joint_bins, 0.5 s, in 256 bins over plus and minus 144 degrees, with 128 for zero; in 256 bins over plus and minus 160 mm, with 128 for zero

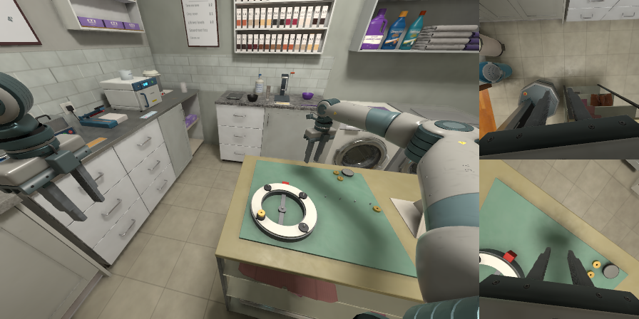R joints 97 56 -100 69 -84 87 12, 671 -536 938, -1 1 -100, 0 -100 -1, 44. L joints 116 55 -95 123 -69 95 -41, 472 271 1091, 0 0 -100, 94 -34 0, 44. Torso joints 677. Base. Camera 140 -23 1417, 78 -21 -60, -26 -97 0

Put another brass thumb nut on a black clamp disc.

128 128 128 128 128 128 127 88 128 128 128 128 128 128 128 87 128 128 128 128
